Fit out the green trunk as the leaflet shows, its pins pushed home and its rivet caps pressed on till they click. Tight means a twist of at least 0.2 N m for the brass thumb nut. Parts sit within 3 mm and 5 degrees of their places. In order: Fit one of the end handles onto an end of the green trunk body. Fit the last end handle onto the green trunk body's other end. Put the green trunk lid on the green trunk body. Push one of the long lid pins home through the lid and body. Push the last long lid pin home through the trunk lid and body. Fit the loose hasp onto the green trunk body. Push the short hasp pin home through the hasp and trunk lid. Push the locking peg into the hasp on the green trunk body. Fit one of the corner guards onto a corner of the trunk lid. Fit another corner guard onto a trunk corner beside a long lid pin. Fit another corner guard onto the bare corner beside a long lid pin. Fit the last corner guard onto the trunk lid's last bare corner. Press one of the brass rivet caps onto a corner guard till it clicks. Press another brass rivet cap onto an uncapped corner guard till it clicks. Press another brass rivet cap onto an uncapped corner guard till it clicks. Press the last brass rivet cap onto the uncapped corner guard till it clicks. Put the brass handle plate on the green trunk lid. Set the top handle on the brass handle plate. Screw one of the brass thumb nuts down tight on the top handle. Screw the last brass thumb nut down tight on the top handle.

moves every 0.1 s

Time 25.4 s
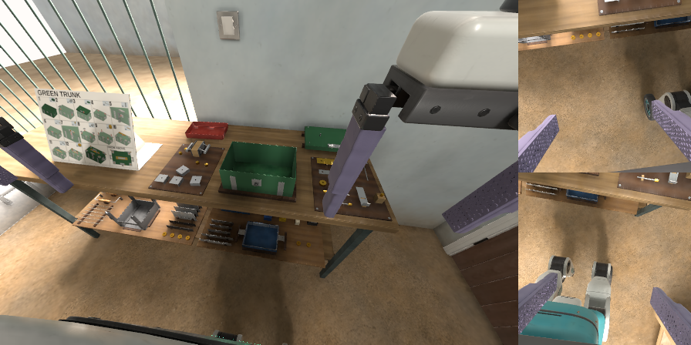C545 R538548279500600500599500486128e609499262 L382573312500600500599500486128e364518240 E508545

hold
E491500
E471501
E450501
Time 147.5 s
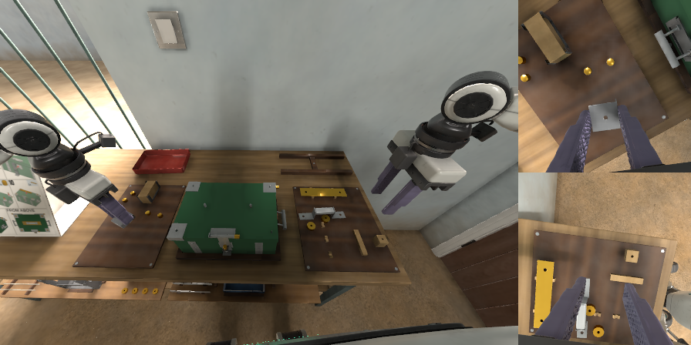C545 R579597316500600500497500400051e631529262 L410606312499600501591501460038e368541249 E494546

L559469493499494500500
L563475492499492499500e520489537
L565480492500491499500
L566484491500490499500
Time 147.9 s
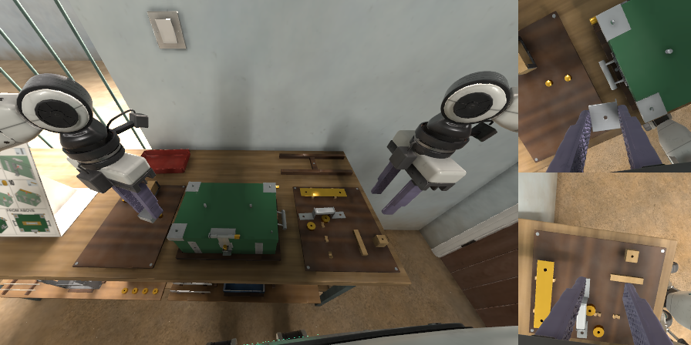C545 R579597316500600500497500400051e631529262 L436594308499600501595501470038e376536265 E494546

L567488491500490499500
L568490492500490499500
L568493492500490499500e549489540
L568496492499491499500e554488536
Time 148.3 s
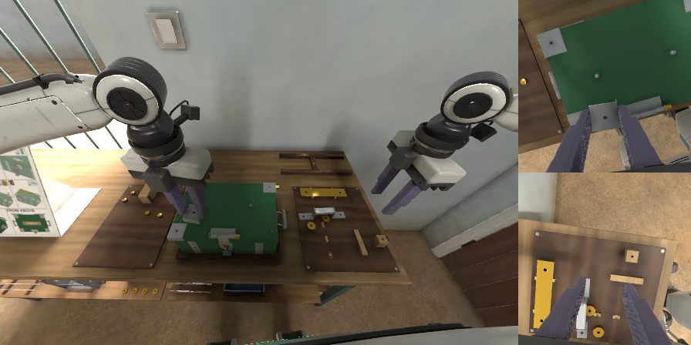C545 R579597316500600500497500400051e631529262 L466590304499600501599501485038e395532284 E494546

L568500492500492499500
L568504492500493499500
L565510492500495499500
L559516493501496498500
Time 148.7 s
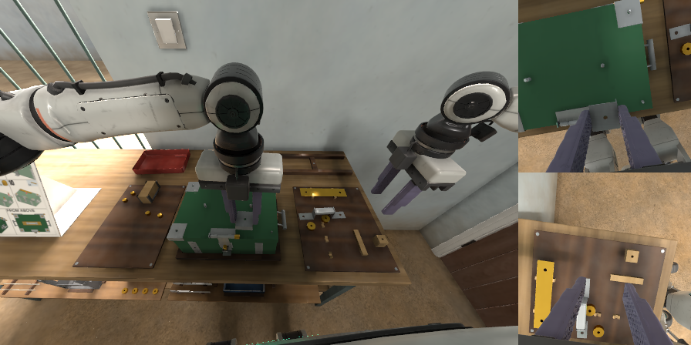C545 R579597316500600500497500400051e631529262 L495591301498600500600502495038e421531296 E494546

L542520495501497498500
L523520498500498499500
L509513500500499499500
L503505501
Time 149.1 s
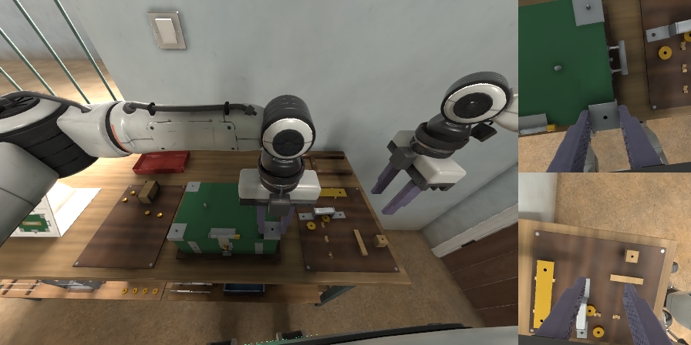C545 R579597316500600500497500400051e631529262 L507599299499600500600501498038e433534298 E494546

hold
hold
hold
L499502500
L499505501
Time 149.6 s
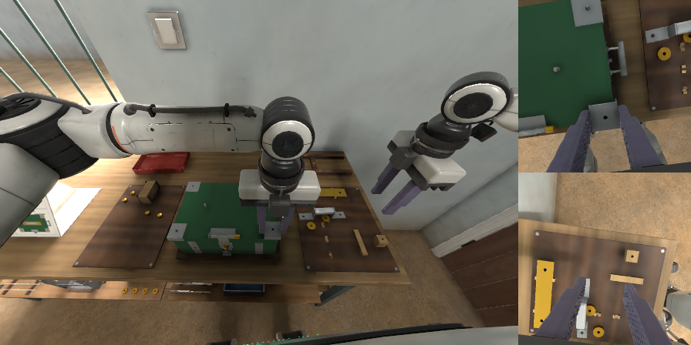C545 R579597316500600500497500400051e631529262 L507599299499600500600501498038e433535298 E494546

L499506501499500499500
L499505501
L499505501
L500506501
